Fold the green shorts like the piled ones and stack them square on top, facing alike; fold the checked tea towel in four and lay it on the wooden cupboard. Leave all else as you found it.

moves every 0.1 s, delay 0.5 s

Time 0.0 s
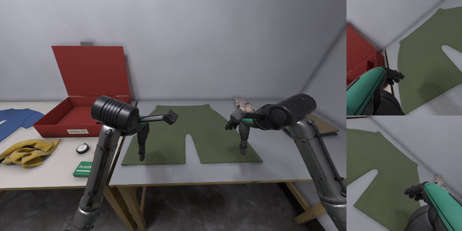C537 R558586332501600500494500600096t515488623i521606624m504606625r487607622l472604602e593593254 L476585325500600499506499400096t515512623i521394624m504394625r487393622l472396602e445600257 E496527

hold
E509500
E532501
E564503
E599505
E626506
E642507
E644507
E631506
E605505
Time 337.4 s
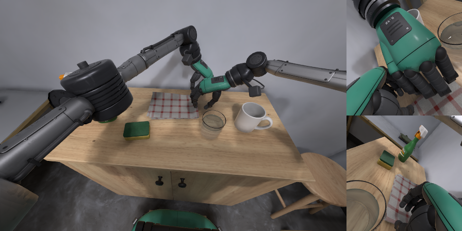C549 R526590341480598502403480512026t515526624i521567625m504567625r488568621l472569610e606533272 L526592364484599502402483511026t515474625i521433626m504433625r487432621l473430610e462539302 E505540

R502492498 L496492499
R501495499 L498495500
L499498500
hold
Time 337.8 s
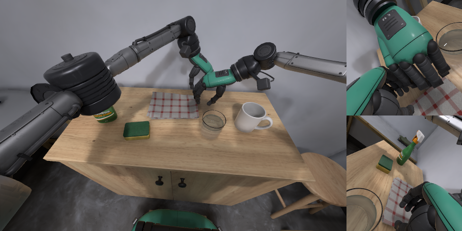C549 R528584339479598503403479513026t515526624i521567625m504567625r488568621l472569610e608532270 L524586363484599502402484511026t515474625i521433626m504433625r487432621l473430610e457537303 E505540

hold
hold
R503493499 L498492499499500499500
R507485497 L496484498499500498500
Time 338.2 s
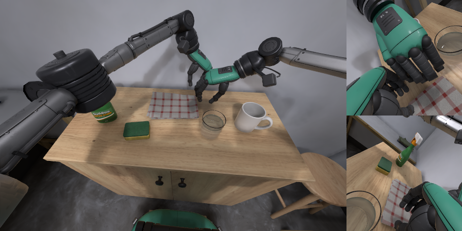C549 R528582339479598503403479512026t515526624i521567625m504567625r488568621l472569610e609531269 L523584363483599502402483511026t515474625i521433626m504433625r487432621l473430610e455536303 E505540

R511476496 L494475496500500496500
R513472494e507490491 L492471494500500495500
R515469493e508488489 L489468493500500495500
R516469492499501500500t500497500i500503500m500503500r500503500l501503500e508488488 L487468492499500495500t500502500i500498500m500498500r500498500l500498500
R515472491499502501500t500491500i500508500m500508500r500509500l501509500 L485470490499498494500t500507500i500493500m500493500r500492500l500493500
R514475490500503501500t500486500i500513500m500513500r500513500l501512500 L484473488499496494500t500513500i500487500m500487500r500487500l500488500
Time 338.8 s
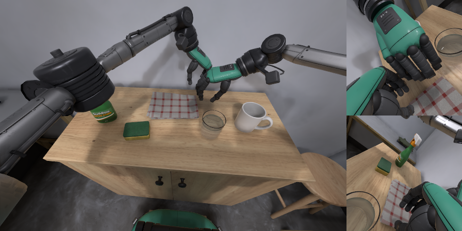C549 R530578338480598503403479512026t515526624i521567625m504567625r488568621l472569610e610529267 L522580362485599501402485511026t515474625i521433626m504433625r487432621l473430610e452535304 E505540

R513479487500506501500t500484500i500516500m500516500r500514500l500516499 L482477485500494494500t500516500i500484500m500484500r500486500l500484500e461500496
R513480485500508501500t500483500i500517500m500517500r500517500l500515498 L480478483500492494500t500518500i500483500m500483500r500484500l500484498e459500494
R513482483500509501500t500486500i500513500m500514500r500514500l500512497 L477479479500490494500t500515500i500486500m500486500r500486500l500488497e456500491
R512483482500509501500m500508500l500506498 L476480476500490495500
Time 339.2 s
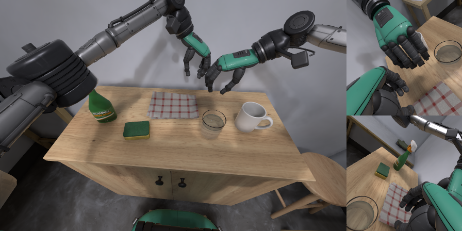C549 R537566335480598502403479513029t515525624i521569625m504569625r488570621l472571610e614525262 L518567360492600501401492511028t515475625i521431626m504431625r487431621l473429610e442532304 E505540

R511484480500509501500 L474482474500490495500r500496500
R511485479500509502500 L473483473500490494500
R510486479500509502500 L472485473500490494500
R508487479500509502500 L472487472500490495500
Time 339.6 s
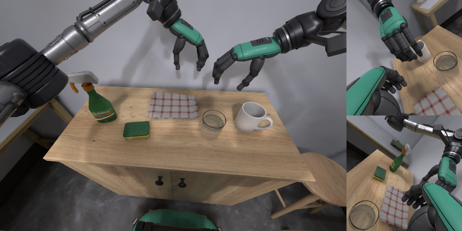C549 R542557330478598505405478522069t515505625i521590626m504589625r488589622l473591608e619524253 L510557354501600501400501501068t515494625i521411626m504412626r487412622l473409608e425533302 E505540

R506488480500508501500 L472489472499490495500
R505490481500509501500 L472491472499490494500
R504491481500511501500 L473493473500489494500
R502491482501513502500 L473494474502487495500e464497461
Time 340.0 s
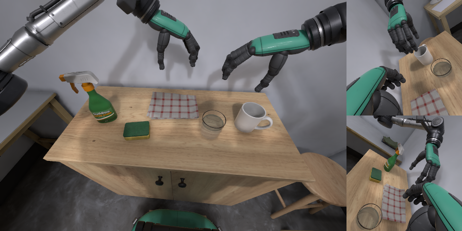C549 R547550321477597509410476536080t515499624i521594626m504594625r488595622l473595607e624525241 L498549342510599503402510485080t515501625i521406626m504406626r487406622l473406607e406534294 E505540

R502491483501514502500 L473494474502485495500e465494456
R501493483501515502500 L473495474502485495500e467493451
R501494484501514502500 L475497475502486495500
R500495486501513502500 L478498477502487495500
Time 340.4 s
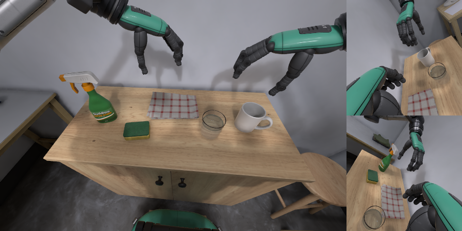C549 R549547314477597512415475546080t515499624i521594626m504594625r488595622l473595607e626527230 L488545332517599505405517472080t515501625i521406626m504406626r487406622l473406607e391535282 E505540

R500497489501510501500 L482499481501490496500
R499498492501507501500 L486500487501493498500
R499499496500504500500 L492500493500496499500
hold
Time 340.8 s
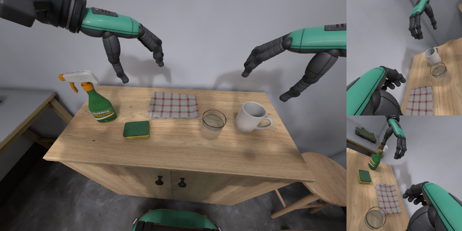C549 R550543307478596519429471564080t515499624i521594626m504594625r488595622l473595607e627530220 L476543321523596514416527452080t515501625i521406626m504406626r487406622l473406607e377532263 E505540

hold
hold
hold
L500500500
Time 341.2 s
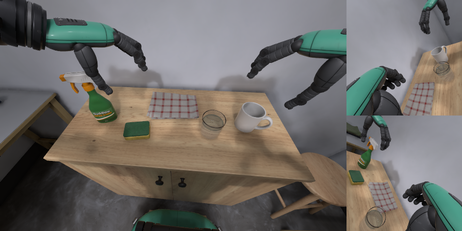C549 R550542304479595523437469571080t515499624i521594626m504594625r488595622l473595607e627532215 L471542315525595518423531444080t515501625i521406626m504406626r487406622l473406607e372530249 E505540

hold
hold
hold
hold
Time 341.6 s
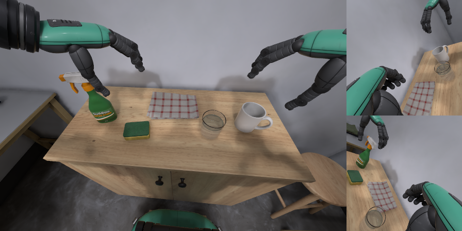C549 R550542303480595523437470572080t515499624i521594626m504594625r488595622l473595607e627532215 L470542315525595518423531443080t515501625i521406626m504406626r487406622l473406607e372530249 E505540

hold
hold
hold
hold
